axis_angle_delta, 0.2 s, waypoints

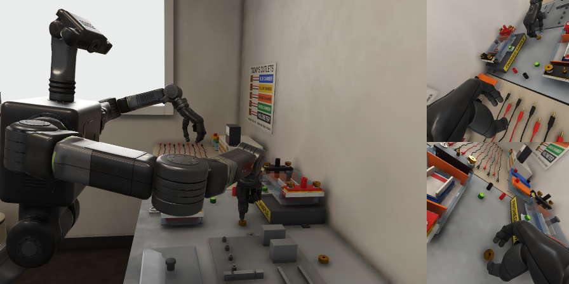R 544 -10 47, 0 -1 -100, 27 96 -1, 39, tips 15 20 125, 23 74 126, 6 74 125, -10 40 66, -21 39 60. L 418 432 190, 0 -1 -100, -86 51 -1, 30, tips 15 -24 124, 24 -70 126, 7 -70 125, -10 -40 66, -21 -39 60. Base. Camera 326 -903 442, 13 97 -19, 99 -13 3

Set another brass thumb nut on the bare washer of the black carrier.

right position: 0.1 0.3 -1.5; rotation: 0.62 -0.77 0.14 0.4; gripper: 3.9; thumb: 0.0 0.0 0.0; index: 0.0 0.0 -0.1; middle: 0.0 0.0 0.0; ring: 0.0 0.0 0.0; little: 0.0 0.0 -0.1
left position: 0.0 0.1 0.1; rotation: 0.59 -0.10 0.80 0.3; gripper: 3.0; thumb: 0.0 0.0 0.0; index: 0.0 0.1 -0.1; middle: 0.0 0.0 0.0; ring: 0.0 0.0 -0.1; little: 0.0 0.0 0.0
base: 0.1 0.0 0.0
